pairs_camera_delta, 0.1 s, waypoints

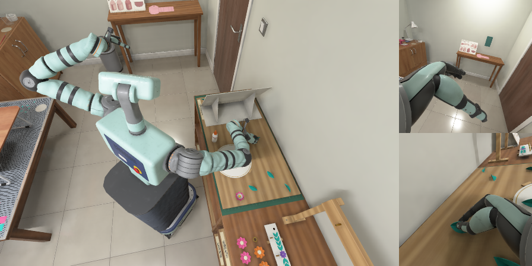R 383 36 1215, 75 -1 67, 35 86 -38, 0, tips 13 33 104, 14 43 105, 5 37 57. L -386 -455 926, 60 -14 79, 67 63 -40, 81, tips 13 10 103, 18 -89 104, 3 -89 105. Base. Camera 1065, 1 -55 -83

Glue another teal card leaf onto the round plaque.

R: position x=-20 y=+11 z=-20 rotation rx=-2.8 ry=-3.1 rz=-17.2 grip=+1 thumb thumb_x=+0 thumb_y=+5 thumb_z=-1 index index_x=+1 index_y=-5 index_z=-2 middle middle_x=+0 middle_y=+0 middle_z=-1 | L: position x=+0 y=+0 z=+0 rotation rx=+0.0 ry=-0.1 rz=+0.1 | base forward=+0 left=+0 turn_left=+0.0
